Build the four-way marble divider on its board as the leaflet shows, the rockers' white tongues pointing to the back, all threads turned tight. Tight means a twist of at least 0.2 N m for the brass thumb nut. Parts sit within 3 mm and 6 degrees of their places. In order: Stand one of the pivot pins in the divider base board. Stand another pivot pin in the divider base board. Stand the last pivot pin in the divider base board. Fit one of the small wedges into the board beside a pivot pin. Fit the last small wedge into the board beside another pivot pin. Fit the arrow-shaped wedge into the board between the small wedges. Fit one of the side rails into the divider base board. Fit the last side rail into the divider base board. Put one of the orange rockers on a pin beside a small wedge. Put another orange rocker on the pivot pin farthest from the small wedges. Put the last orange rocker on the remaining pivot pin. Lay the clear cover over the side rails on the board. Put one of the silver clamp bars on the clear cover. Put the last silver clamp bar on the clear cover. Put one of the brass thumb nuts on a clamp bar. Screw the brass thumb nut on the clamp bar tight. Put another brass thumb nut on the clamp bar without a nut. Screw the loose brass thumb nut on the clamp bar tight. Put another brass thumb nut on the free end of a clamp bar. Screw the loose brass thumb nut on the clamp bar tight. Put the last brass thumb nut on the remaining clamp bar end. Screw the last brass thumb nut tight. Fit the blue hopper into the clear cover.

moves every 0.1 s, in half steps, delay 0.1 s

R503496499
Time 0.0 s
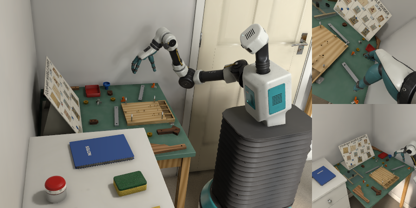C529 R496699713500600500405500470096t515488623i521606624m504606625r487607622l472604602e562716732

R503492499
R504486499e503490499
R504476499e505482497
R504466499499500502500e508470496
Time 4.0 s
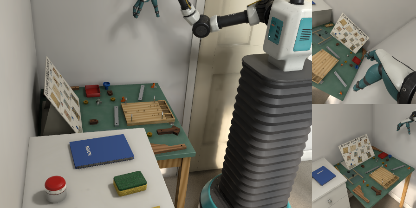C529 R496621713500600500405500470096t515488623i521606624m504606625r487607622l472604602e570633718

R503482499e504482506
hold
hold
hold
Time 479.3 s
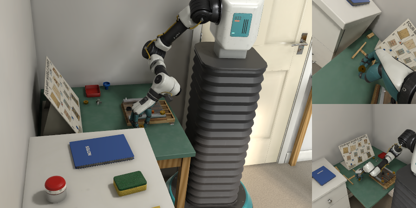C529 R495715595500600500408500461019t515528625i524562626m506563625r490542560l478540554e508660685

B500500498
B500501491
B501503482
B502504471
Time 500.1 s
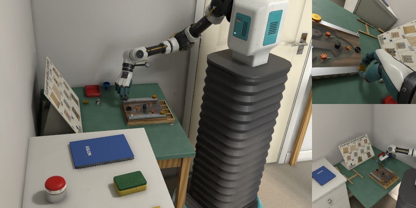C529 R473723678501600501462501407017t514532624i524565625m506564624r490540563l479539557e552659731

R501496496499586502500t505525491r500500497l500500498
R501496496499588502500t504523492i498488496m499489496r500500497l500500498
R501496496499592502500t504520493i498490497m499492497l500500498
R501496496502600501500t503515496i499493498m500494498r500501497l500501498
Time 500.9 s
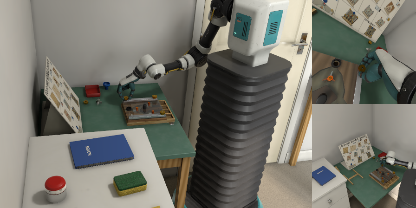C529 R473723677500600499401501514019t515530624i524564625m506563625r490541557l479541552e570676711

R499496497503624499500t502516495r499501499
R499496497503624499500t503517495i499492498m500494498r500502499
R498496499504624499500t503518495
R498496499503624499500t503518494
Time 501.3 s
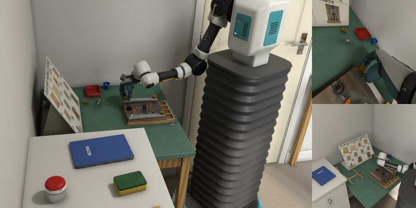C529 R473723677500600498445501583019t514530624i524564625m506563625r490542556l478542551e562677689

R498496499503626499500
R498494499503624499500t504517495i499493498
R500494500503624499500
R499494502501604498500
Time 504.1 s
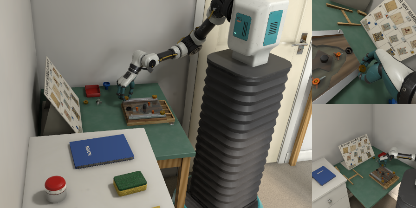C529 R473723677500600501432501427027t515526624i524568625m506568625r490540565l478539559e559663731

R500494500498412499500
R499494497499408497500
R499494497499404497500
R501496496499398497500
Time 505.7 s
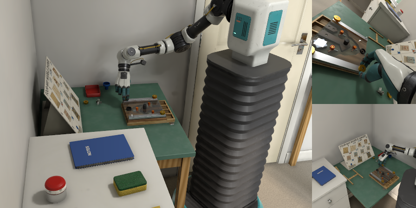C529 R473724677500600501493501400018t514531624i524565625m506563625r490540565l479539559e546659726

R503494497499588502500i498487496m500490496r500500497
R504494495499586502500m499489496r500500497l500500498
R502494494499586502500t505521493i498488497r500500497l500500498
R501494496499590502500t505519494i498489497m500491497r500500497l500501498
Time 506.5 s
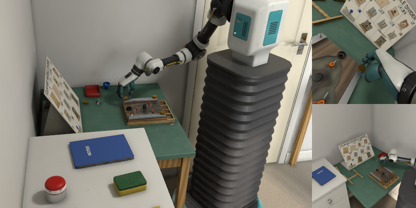C529 R473724678501600500403501474018t514531624i524564625m506563625r490540558l479541553e567671722

R499496496502624501500t503510497r499501499
R499496496502624501500t503512497
R497496497502626501500t503513497r500501499
R497496497503624499500t503515496i499492498m500495499r500502499
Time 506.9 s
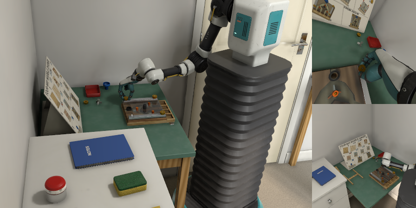C529 R473724677500600499415501553018t515530624i524564625m506562624r490541557l478542551e568678699

R499494497503624499500
R499494497503624499500i499493498
R498496499503624499500t504514496i499494498m500497498
R498494499503624499500t504512497i499495499
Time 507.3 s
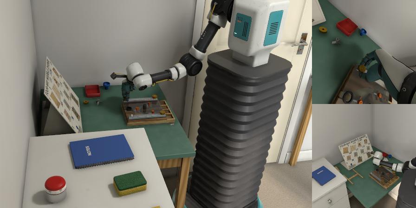C529 R473724677500600499483501599018t514530624i524563625m506562625r490543556l478542551e553673681

R498494499503624499500i499496499m500498499
R500494500501602498500i499495499m500497499
R499492502501560498500t505512497i499494498m500496499
R501494503
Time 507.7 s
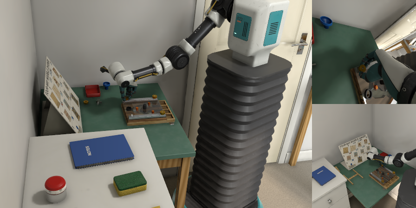C529 R473724677499600500559500581019t514530624i524564626m506563625r490543556l478542551e535660673

hold
hold
R501494503500490500500t504510498i499495499m500497499
R499494502500474500500t501504499i500498499m500499499
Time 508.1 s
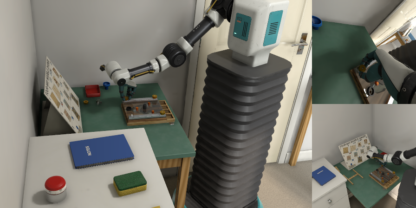C529 R473724677500600500567500575018t514530624i524564625m506563625r490543556l478542551e533658672

R499496502500436500500t500499500i500501500m500501500
R499496502500398500500t499497500i500503500m500503500
R502496501500374500500t500497500m500503500
R504496501502370501500
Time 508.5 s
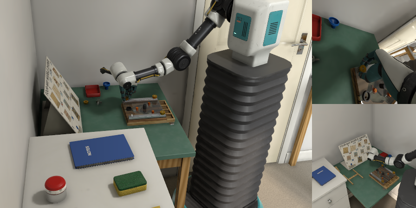C529 R473724677500600499533501594022t514528624i524566625m506565625r490543556l478542551e541665675

R504496499502370501500
R504496499502370501500
R504496499499370502500
R504496501499370502500r500499502l501498502
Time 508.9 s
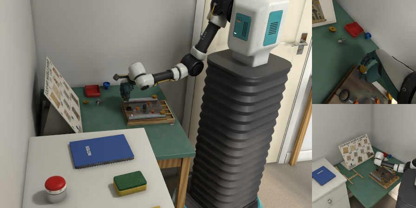C529 R473724677501600500448501585026t514526625i523568626m506567625r490543556l478542551e560676687

R502496501499368502500
R501496498499370502500l500499502
R503498499500376500500r500499502l500500503
R503496499500386500500l500500502
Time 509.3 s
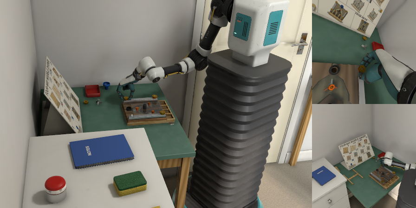C529 R473724677500600500401500513026t514526624i523568626m506567625r490542558l479540553e569676711

R501496498497396501500r500500502
R501496498497404501500r500499503l500500502
R501496498498410499500t501500500r500498503l501499504
R501496498498414499500r500498503
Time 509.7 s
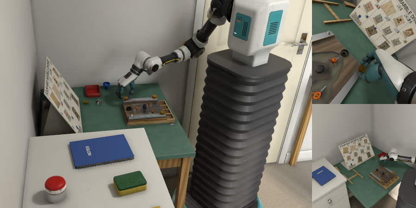C529 R473724677500600501417500444026t514526624i523568626m506567625r490541561l478540555e563666729

R498496499498414499500r500500502l500500502
R498498499500414500500r500500502l500500501
R499496497500410500500l500500501
R501494498499406497500r500500502
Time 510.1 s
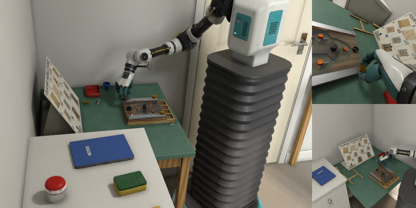C529 R473724677499600501463500407026t515526624i523568626m506567625r490540564l478539559e552659731

R501494498499400497500
R501496498501394498500r500501501
R501496496501390498500
R501494496501392498500
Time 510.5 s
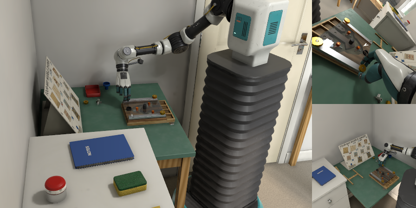C529 R473724678499600500528501404026t515526624i523568626m506567625r490540566l479539560e539659716

R503494497501394498500
R505494497501406498500i500499500m501500500
R508492496501440496500m501500500
R508492502503474499500i501496499
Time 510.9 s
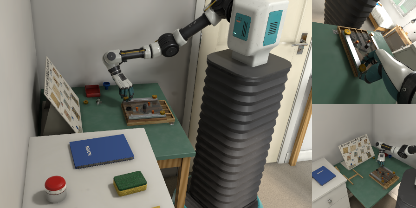C529 R472724677499600499583500445028t515526624i523570626m506567625r490540566l479539560e525652692

R507492504
Ri500499500
hold
hold
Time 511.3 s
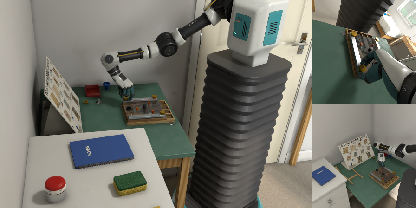C529 R473724677500600500589500455026t515526624i524567625m507567625r490540566l479539560e524650688

hold
hold
hold
R506494500
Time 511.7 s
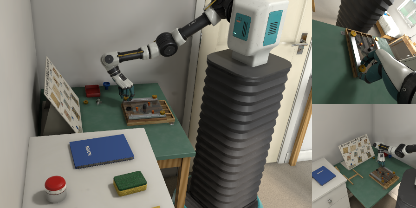C529 R473724677500600500589500455026t515526624i524567626m507567625r490540566l479539560e524650688

hold
hold
Rt500501500i500498500m500499500
R503498499500508500500t500505500i500495500m500495500
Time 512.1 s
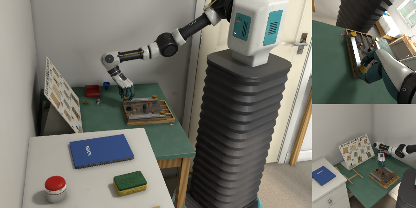C529 R473723677500600500589500455026t515526624i524567626m507567625r490540566l479539560e524651688

R503498499500520500500
R504498501500554500500t500507498i500496499m500498499
R504498501499584502500t502522492i498489496m499492496r500500498l500501498
R506496502500606500500t504533485i497483493m499486493r500500497l501500497
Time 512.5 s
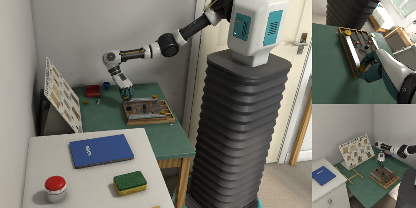C529 R473724677500600501576501434020t514529624i524564626m507564625r490540566l479539559e526653693

R506494500498612499500t505529488i497484494m499488494l501501497
R507494498498612499500t506528489i497483494m499488495r500500497l501501497
R505494497497606501500t507526490i498484495r500500497
R506494496497600501500t507524491i498485495m500490496l500500498
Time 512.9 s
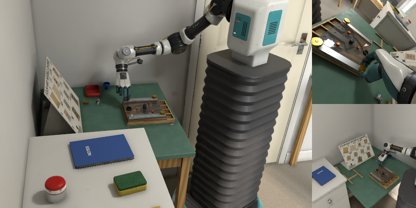C529 R473724677500600501511501401017t512531624i523564625m505562624r490540562l479540556e540659718

R506494496497594501500t507522492i498487496m501492497r500500497l500500498
R506494496499590502500t506519494i498489497m500493498l500500498
R506494496499588502500t506517495i498490497m500494498r500501497l500501498
R504494495499588502500t506515496i499491497m500495498l500501498
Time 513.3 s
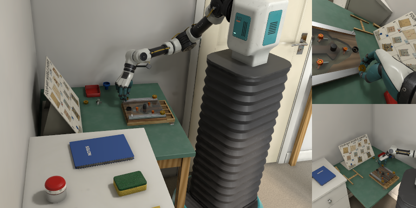C529 R473724677501600501450501414017t513531624i524564626m506563625r491540559l479540553e553660731

R504496495499588502500t506513496i499492497
R504496495499590502500t506512496m500496498r499501499l500501499
R504496495499596502500r499501499
R502494494502604501500t505516495i498489497m500494497
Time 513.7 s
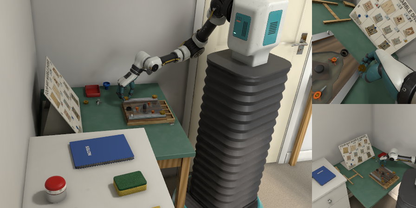C529 R473724678501600500409500458018t514531624i524564625m506563625r490541557l478542551e564667727

R500494494502614501500t506522492i497486495m500490496r500501499
R500494494502624501500t506524492i497484495
R500494494502630501500t506524491m499490496r500501499
R500494494502630501500t505524491
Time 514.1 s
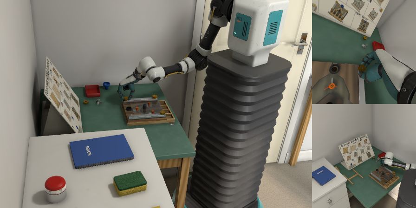C529 R474724677501600499406501535017t515531624i523564625m506562624r490542556l478542551e570677708

R497494495502630501500t504523492i498485495m500492497
R497494495502630501500t504521492
R499494497503620499500t504520493i499486495m500494497
R499494497503596499500t504518494i499488496m500494498
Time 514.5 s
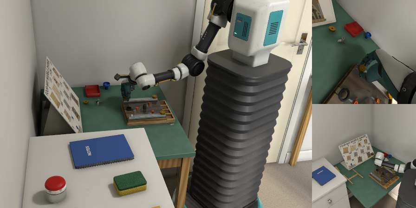C529 R474724677500600499467501594017t515531624i523564625m506562624r490543556l478542551e559676686

R499494497503566499500t504517495m500495498
R499494497503532499500t505516495i498489497
Ri498490497
Rt506515495m500495498
